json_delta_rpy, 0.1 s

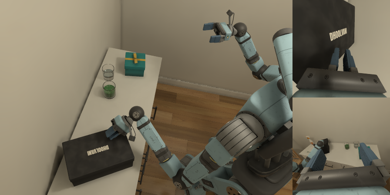R 553 -64 1276, 41 91 -7, 91 -41 -2, 94. L 452 602 966, 6 86 -51, 40 45 80, 15. Camera -43 842 2021, 45 -40 -80, -57 -82 9

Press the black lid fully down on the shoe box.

{"right": {"position": {"x": 0.0, "y": 0.1, "z": 0.0}}, "left": {"position": {"x": -4.7, "y": 13.0, "z": 0.4}, "rotation": {"roll": -2.6, "pitch": 2.3, "yaw": -1.6}, "grip": 0.11}}
